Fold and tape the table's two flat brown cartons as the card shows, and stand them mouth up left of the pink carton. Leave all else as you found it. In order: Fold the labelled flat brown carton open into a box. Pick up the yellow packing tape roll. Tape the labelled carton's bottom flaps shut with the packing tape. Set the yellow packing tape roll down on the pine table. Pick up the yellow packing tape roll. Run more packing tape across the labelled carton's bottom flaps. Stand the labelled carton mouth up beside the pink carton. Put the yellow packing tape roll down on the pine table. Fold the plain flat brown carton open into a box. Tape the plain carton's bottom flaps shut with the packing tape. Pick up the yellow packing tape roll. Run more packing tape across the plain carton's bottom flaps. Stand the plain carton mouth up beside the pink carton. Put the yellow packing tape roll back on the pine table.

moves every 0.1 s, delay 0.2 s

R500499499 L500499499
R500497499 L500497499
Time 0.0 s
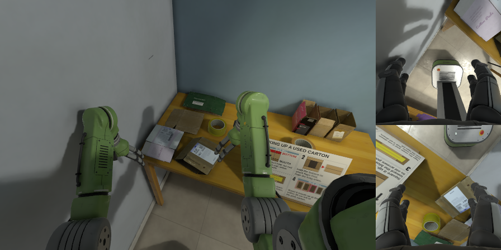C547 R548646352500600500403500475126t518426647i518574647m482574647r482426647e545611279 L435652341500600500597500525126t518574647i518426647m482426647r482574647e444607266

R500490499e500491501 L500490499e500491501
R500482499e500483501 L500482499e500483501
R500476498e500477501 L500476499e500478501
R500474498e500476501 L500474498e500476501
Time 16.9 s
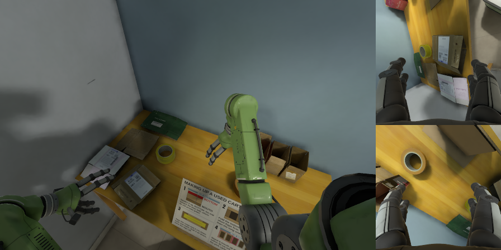C547 R539645347500600500403500476126t518426647i518574647m482574647r482426647e543610276 L420655315548570553453572449126t518574647i518426647m482426647r482574647e442643236

R455512517500492500500t500512500i500489500m500489500r500511500 L496499517t500488500i500512500m500512500r500488500
R444515521500490500500t500511500i500489500m500489500r500511500e482507524 L494500521t500489500i500511500m500511500r500489500
R442515522501490500500t500509499i500489499m500489499r500511499e480502523 L493500522t500491499i500510499m500510499r500490499e493501508
R443514521501490501500t500506500i500489500m500489500r500511500e478499523 L494499521t500494499i500510499m500510499r500490499
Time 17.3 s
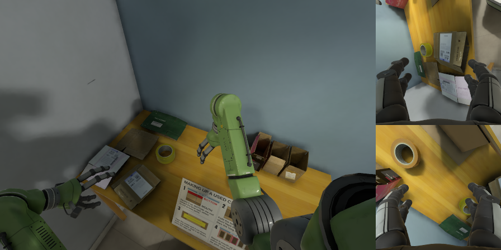C547 R525648353501600499405500468114t518435647i518565647m482565647r482435647e540612281 L418654320549570553453572449114t518565647i518435647m482435647r482565647e440643239

R444513519501490501500t500505500i500489500m500489500r500511500e476500524 L495498520t500495500i500511500m500510500r500490500e493498508
R447514514501491501500t500506500i500488500m500488500r500512500 L496499520t500495500i500512500m500512500r500488500
R450513509502491502500t500507500i500489500m500489500r500511500 L495499519t500493500i500512500m500512500r500488500
R456513499502490502500t500508500i500489500m500489500r500511500 L496503512t500492500i500512500m500511500r500489500
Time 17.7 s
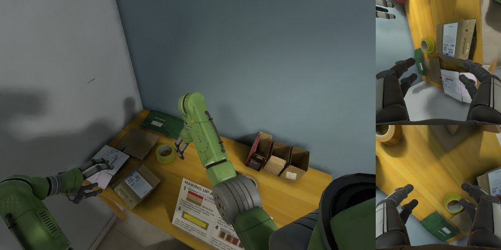C547 R498655362502600499412501453090t518444647i518551647m482551647r482449647e527611294 L416654331549570553453572449090t518556647i518449647m482449647r482551647e434641246

R462512487501491501500t500508500i500489500m500489500r500511500 L497508502t500491500i500512500m500512500r500488500
R469510473501492501500t500508500i500495500m500495500r500505500 L499513491t500492500i500512500m500512500r500488500
R475509461501492501500t500509500i500495500m500495500r500505500 L500517482t500492500i500506500m500511500r500489500
R482508451501492501500t500509500 L501519479t500491500i500505500m500505500r500495500
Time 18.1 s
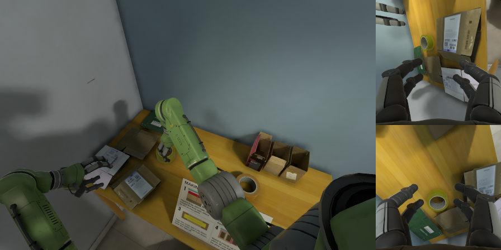C547 R481661357501600499419501441068t518454647i518538647m482538647r482462647e521614292 L414658332549570553453572449066t518545646i518464647m482463647r482537647e434641246

R486508443500493501500t500502500i500493499m500493499r500507499 L501519479t500489500i500504500m500504500r500496500
R488509440499493501500t500513498i500477495m500477495r500523495 L501520480t500497500i500506499m500506499r500494499
R489509440499493500500t500501500i500499500m500499500r500501500e513508466 L501520480t500486497i500523493m500523493r500477493
R488509440499493500500t500501500i500506501m500506501r500494501 L501520481t500497500i500501500m500500499r500500499
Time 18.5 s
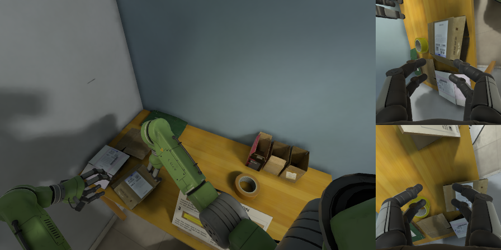C547 R473665334500600501426501432051t518463646i518530646m482530646r482470646e524621278 L414667324549569553453572449049t518535646i518469647m482470647r482530647e438644241

R489508444499494500500t500497501 L501519482t500491498i500509498m500508498r500492498
R494506465499496500500 L501511488t500502501i500489503m500488503r500512503
R498502488 Lt500501501
R500500499 Le500506500
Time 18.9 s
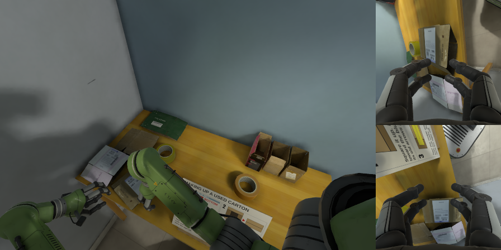C547 R469669313500600501432501426055t518464647i518535647m482535647r482465647e529624267 L414675318549569553453572449033t518527645i518479645m482479645r482521645e442645237

hold
hold
hold
hold
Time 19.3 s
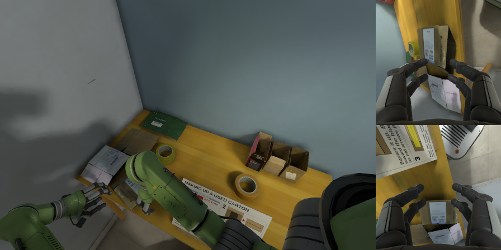C547 R469669312500600500433500426055t518464647i518536647m482536647r482464647e529624267 L414675317548569553453572449043t518530646i518471646m482470646r482530646e442646236

R502499498
R503499498 L501499499
L501499499
hold
